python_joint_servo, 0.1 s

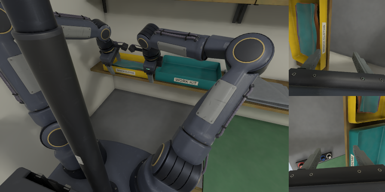R joints 4 33 63 97 -64 79 -19, 460 -22 452, 44 0 -90, 90 -1 44, 80. L joints -41 6 -25 105 -29 53 -64, 469 190 451, 43 1 -90, -90 1 -43, 80. Torso joints 593. Base. Camera -167 -180 819, 74 24 -62, 32 -95 1
right.servo_j([0.068, 0.578, 1.091, 1.697, -1.110, 1.373, -0.326])
right.gripper.move(0.080)
left.servo_j([-0.708, 0.106, -0.432, 1.825, -0.510, 0.921, -1.117])
left.gripper.move(0.080)
torso.move(0.593)
base.move(0.000, 0.000, 0.000)

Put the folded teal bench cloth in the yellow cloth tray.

right.servo_j([0.169, 0.495, 1.158, 1.800, -1.078, 1.334, -0.317])
left.servo_j([-0.763, 0.063, -0.403, 1.895, -0.566, 0.920, -1.011])
